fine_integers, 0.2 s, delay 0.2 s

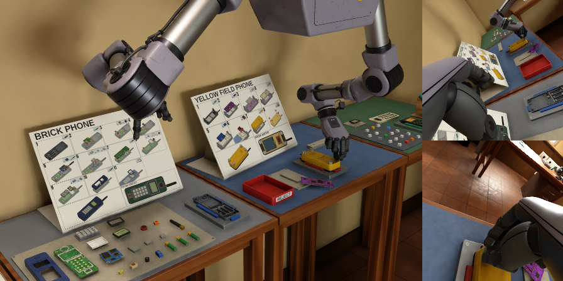R 185 -371 57, 0 1 -100, -95 32 0, 6, tips 15 36 125, 21 57 126, 5 56 125, -12 43 56, -28 40 50. L 320 280 293, 0 -17 -98, -18 97 -17, 96, tips 15 12 123, 26 -105 124, 5 -106 125, -16 -106 122, -40 -102 103. Base. Camera -834 987 767, 73 -58 -36, -63 -78 -3
18493,-37108,5721,-18259,25484,141,552,1466,3637,12510,2133,5732,12554,500,5646,12522,-1179,4300,5570,-2775,4012,5031,31985,28034,29324,2757,-30999,2697,9600,1504,1204,12307,2592,-10548,12442,500,-10624,12529,-1612,-10634,12168,-3973,-10205,10317,0,0,0

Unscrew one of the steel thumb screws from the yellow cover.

18446,-37020,5722,-11972,28944,91,739,1463,3537,12507,2134,5838,12552,500,5757,12524,-1171,4309,5572,-2754,4019,5024,31968,28091,29335,2757,-30997,2692,9600,1500,1198,12309,2592,-10543,12443,500,-10619,12530,-1612,-10633,12168,-3972,-10202,10319,2,3,0
